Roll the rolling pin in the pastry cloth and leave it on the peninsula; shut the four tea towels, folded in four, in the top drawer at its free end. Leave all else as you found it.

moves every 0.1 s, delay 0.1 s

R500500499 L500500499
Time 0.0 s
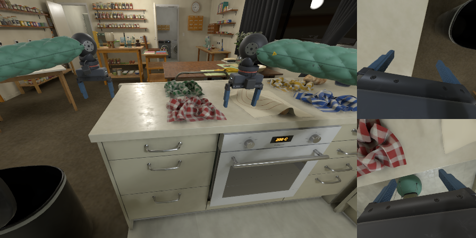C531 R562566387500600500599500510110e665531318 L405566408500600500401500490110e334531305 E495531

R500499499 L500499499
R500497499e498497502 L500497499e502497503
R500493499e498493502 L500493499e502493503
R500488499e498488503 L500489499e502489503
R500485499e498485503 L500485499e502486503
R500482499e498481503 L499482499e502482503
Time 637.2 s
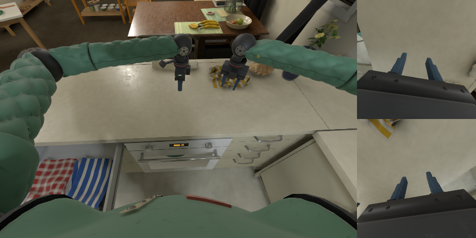C555 R566632394499600500587500450050e665572317 L503634398499600500506500600050e385576355 E500555

R535505520500519500500 L532505517500498499500
R535505520501519500500 L532505518501498499500
R535504520501519499500 L532505517501498500500
R535504520500519499500 L532505517
R536505520500519500500 L532505517500498500500
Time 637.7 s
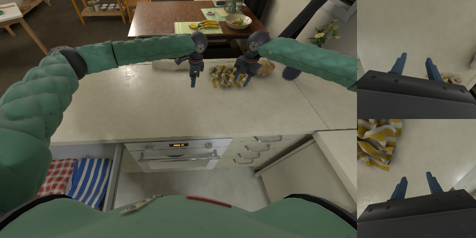C555 R582634404500600500567500426050e668572313 L519636407499600500503500600050e400577360 E500555

R536505520500520500500e502498498 L532505518501498499500
R536504520501520500500 L532504518501498499500e540499508
R535504520501519499500 L531504518501498500500
R535505520500519499500 L532504517501498500500
R535505520500519500500 L532506517
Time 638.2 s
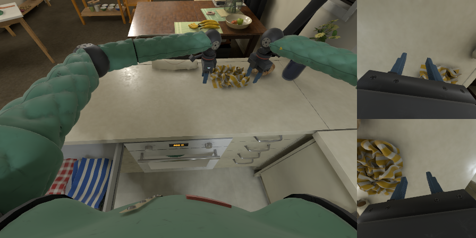C555 R601637415500600500537500407050e670571310 L535639417499600500500500600050e419577364 E500555

R535504520501519500500 L532505518500498499500
R536504520501519499500 L532505518
R532504518500517499500 L529504515501498500500
R520502512500511500500 L518503509
hold
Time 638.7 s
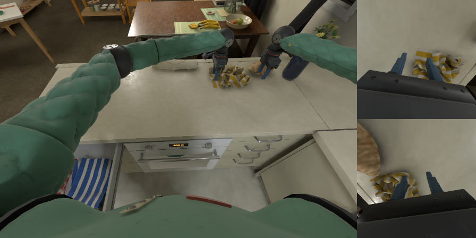C555 R619639426499600499505500400050e669572310 L552641426499600499497501600050e439578365 E500555

R499499499 L498499499
R498499498501500499500 L498499499
hold
hold
hold
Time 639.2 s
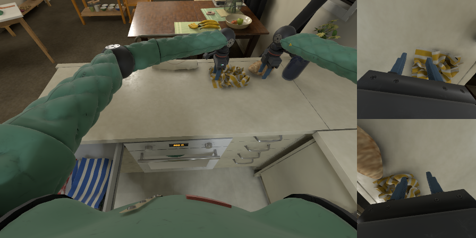C555 R620639426500600500504500400050e670572310 L552641427499600500496500600050e442578365 E500555

hold
R497499499 L497500499
R496499499 L496500499
hold
hold
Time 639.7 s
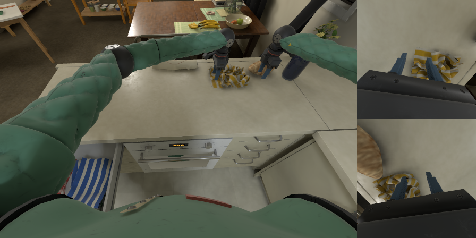C555 R619639426500600500504500400050e669572311 L551641427499600500496500600050e441578365 E500555

hold
L503515503e514505498
L507530508500499499500e522512496
L509539510e527517494
L508536510500499500500
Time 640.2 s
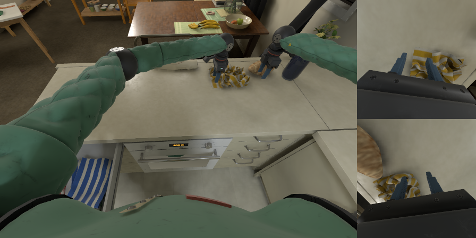C555 R619639427500600500504500400050e669572311 L554649429500600500496500600050e444581365 E500555

L505527506
L501517504
L499514502
L499513503
L499509505
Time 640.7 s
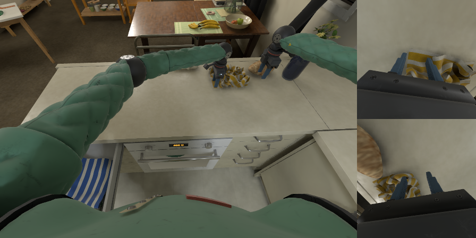C555 R619639426500600500504500400050e669572311 L556662433500600500495500600050e452587362 E500555

L499504508
L499502510
L499501509
hold
L498500501
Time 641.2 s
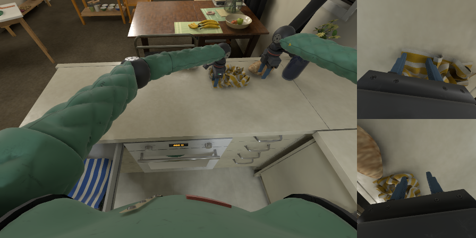C555 R619639426500600500504500400050e669572311 L556664437500600500495500600050e455588362 E500555

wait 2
L499500499
L499501499
L499502499
L499502499
L499502499
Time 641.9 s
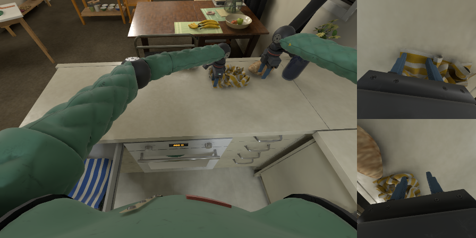C555 R619639426500600500504500400050e669572311 L555664437500600500495500600050e456588362 E500555

L499503498
L499503498
L499503498
L499503498500499500492
hold
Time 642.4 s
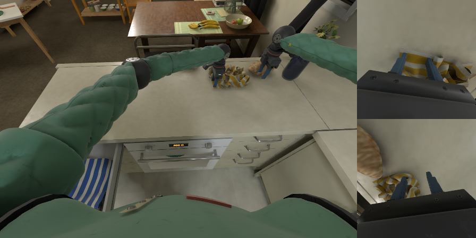C555 R619639426500600500504500400050e669572311 L556665438500600500495500600050e456588362 E500555

hold
L499503499500500499504
L499503499500500499493
L499502498500500500500
L499503498500500500492
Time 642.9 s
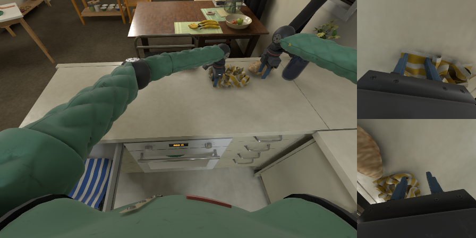C555 R619639427500600500504500400050e669572311 L556665438500600500494500600036e456589362 E500555

hold
L498503499500500500493
L498502499
L499502499500500500492
L499503499
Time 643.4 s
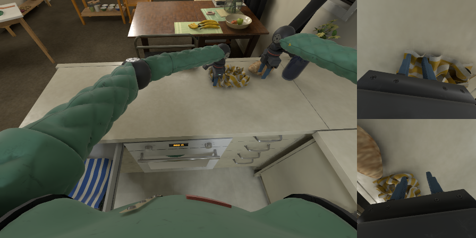C555 R619639427500600500504500400050e669572311 L556665438500600500494500600021e456588362 E500555

hold
hold
L498502498501500500493
hold
L499503499500500500494
L499503499
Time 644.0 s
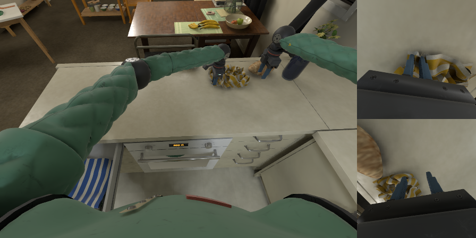C555 R619639427500600500504500400050e669572311 L556665437500600500494500600014e456588362 E500555

L499503498500500500495
hold
L499502499
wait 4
L499501498
hold
L499500499
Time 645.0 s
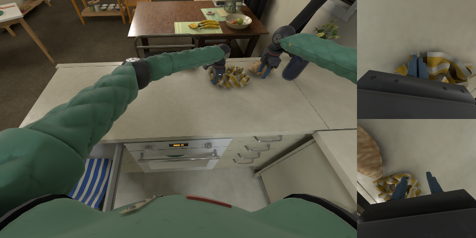C555 R619639427500600500504500400050e669572311 L556665438500600500495500600003e456588362 E500555

L499499498
L499498498
L498497499
L498496499
L499497499
L499497499
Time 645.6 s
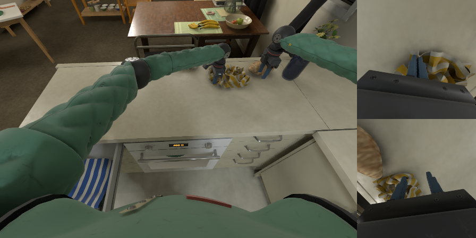C555 R619639426500600500504500400050e669572311 L555664437500600500495500600003e455588362 E500555

hold
hold
hold
L494496490500499500500
L489492482500498500500
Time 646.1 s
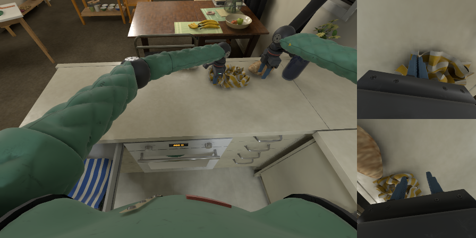C555 R619639426500600500504500400050e669572311 L555663437500600500494500600003e454588362 E500555

L486490478500498499500
L486490478499498499500
L483494476499497500500
L480497475499496500500e474502500
R499500499 L477499475500496500500e472502500
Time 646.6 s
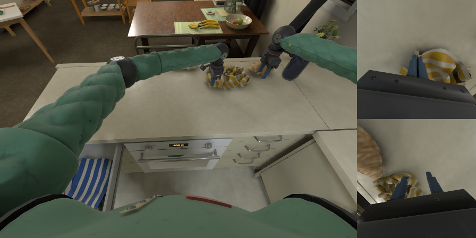C555 R619639426500600500504500400050e669572311 L549659427500600500490500600003e441588363 E500555

L476499475500496500500e472503499
L476500474499496500500e473505497
L476499474499496500500
L476499475499496500500
L476500476500496500500
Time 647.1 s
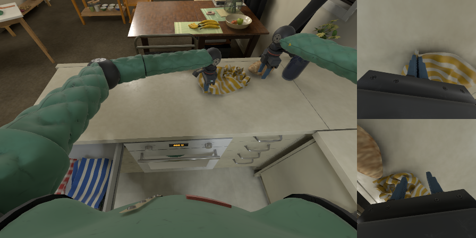C555 R619639426500600500504500400050e669572311 L538658414500600500483500599003e423590362 E500555

L473500479500496500500
L470500482
L468500485499498500500
L468500485499498500500e472499494
L468501485500498500500
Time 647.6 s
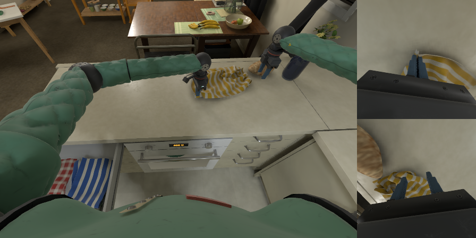C555 R619639427500600500504500400050e669572311 L524658404501600500478500598003e406592358 E500555

L468501485500498500500
L468501485
L468500485499498500500
L468501485500498500500
L469501485500498500500
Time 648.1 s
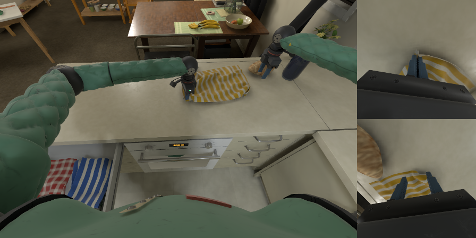C555 R619639427500600500504500400050e670572311 L506658396501600500474500597003e386591351 E500555

L469501485e474496489
L468501485499498501500
L468500485500498500500
L468501485500498500500
L468500485500498500500
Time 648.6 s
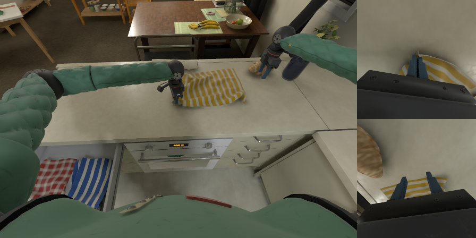C555 R620639427500600500504500400050e670572311 L492659389500600500471500596003e374590345 E500555

L470501486
L480501490500499500500
hold
hold
hold
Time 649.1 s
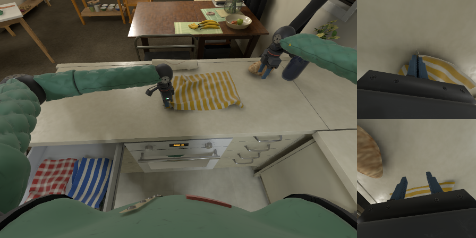C555 R620639427500600500504500400050e670572311 L481659384500600500469500595003e364590339 E500555

hold
hold
R487501485
R475504471
R470506465
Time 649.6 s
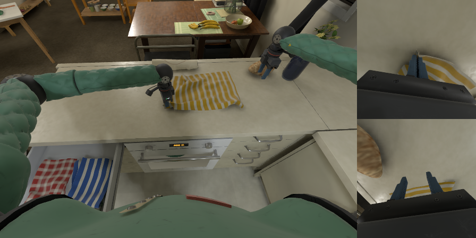C555 R618639425500600500504500400050e670572310 L481659384500600500469500595003e364590339 E500555

R470505465499499500500
R469505465
R469505466
R470506465
R471507465e503501495
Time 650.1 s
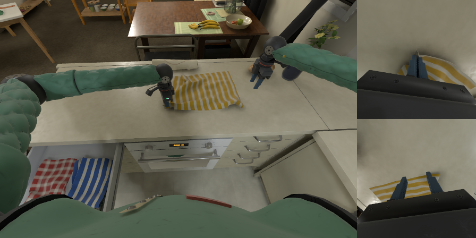C555 R603642407500600500505500400050e674574304 L481659384500600500469500595003e364590339 E500555

R476511470
R481514476
R484517478
R486517479500499500500
R491511486
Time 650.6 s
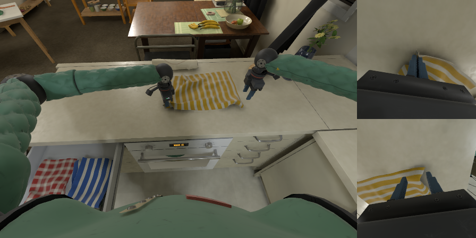C555 R591649392500600500505500400050e676576300 L481658384500600500469500595003e364590339 E500555

hold
R499500499
hold
hold
hold
R498507506
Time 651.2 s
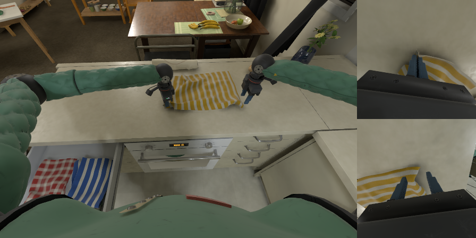C555 R590651389500600500505500400050e676576300 L481658384500600500469500595003e364589339 E500555

R497514513500499500503
R496518517
R497517515
R498516509
R499514502
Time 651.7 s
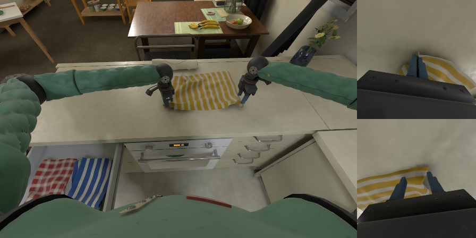C555 R589658396500600499506499400053e672579304 L481659384500600500469500595003e364589339 E500555

R499513499
R499512499
R499508499
hold
R499501499501500500497
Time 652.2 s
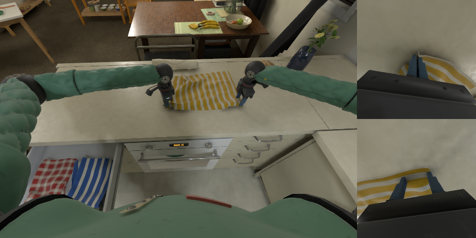C555 R589664397500600500506500400053e671582306 L481658384500600500469500595003e364589339 E500555

R499500499501500500496
R499500499500500500509
hold
hold
hold
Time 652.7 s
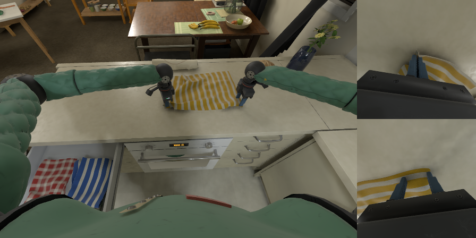C555 R588664397500600500506500400052e671582305 L481658384500600500469500595003e364589339 E500555

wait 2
R499501499
R499502499
R499503499
R499503499
R499503499
R499502499
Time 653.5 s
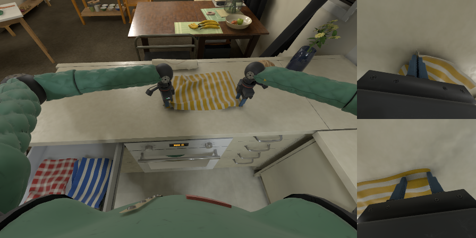C555 R588665397500600500506500400052e671583305 L481658384500600500469500595003e364589339 E500555

R499502499
R499503499501500500492
hold
hold
R499502499
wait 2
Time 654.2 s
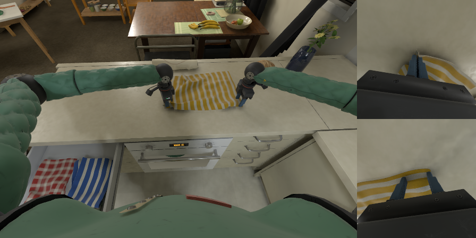C555 R589665397500600500506500400052e671583305 L481659384500600500469500595003e364590339 E500555

hold
hold
R499502499500500499492
hold
hold
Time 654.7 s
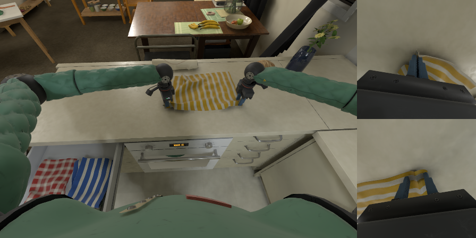C555 R588665397500600500506500400037e671583306 L481658384500600500469500595003e364590339 E500555

hold
R499502499501500500493
hold
hold
hold
R499503499500500500492
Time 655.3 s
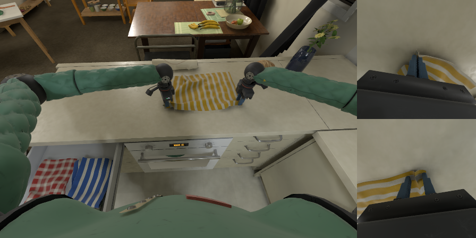C555 R588665397500600500506500400030e671583306 L481658384500600500469500595003e364590339 E500555

hold
R499502499
hold
R499502499500500500492
hold
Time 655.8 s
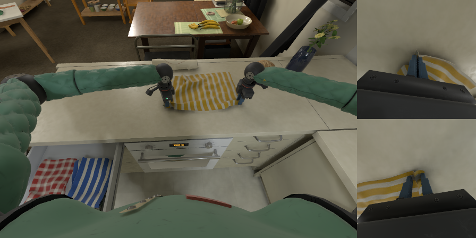C555 R588665397500600500506500400014e671583306 L481658384500600500469500595003e364590339 E500555

hold
hold
R499502499501500500494
hold
hold
hold
